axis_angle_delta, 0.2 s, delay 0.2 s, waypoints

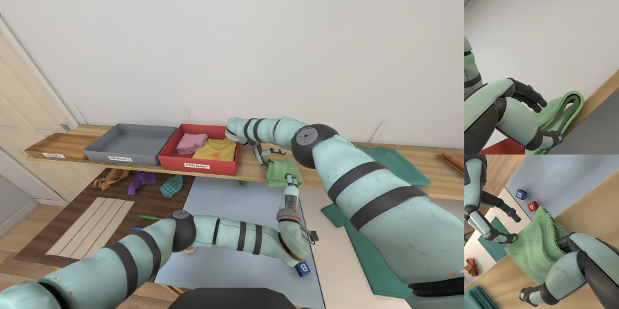R 512 -182 398, -11 -99 -7, -12 8 -99, 48, tips 13 10 105, 18 70 105, 4 70 105. L 429 -199 349, 85 -16 -50, -49 9 -87, 41, tips 13 -13 104, 18 -66 105, 3 -67 105. Base. Head 0 40. Camera 83 -1 793, 76 0 -65, 0 -100 0

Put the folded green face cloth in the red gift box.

right position: 0.0 0.0 0.0; gripper: 4.7; thumb: 0.0 0.0 0.0; index: 0.0 0.0 0.0; middle: 0.0 0.0 0.0
left position: 1.3 -0.5 -0.2; rotation: -0.07 -0.60 -0.80 1.8; gripper: 4.1; thumb: 0.0 0.0 0.0; index: 0.0 0.0 0.0; middle: 0.0 0.0 0.0
base: 0.0 0.0 0.0
head: 0.1 -0.1
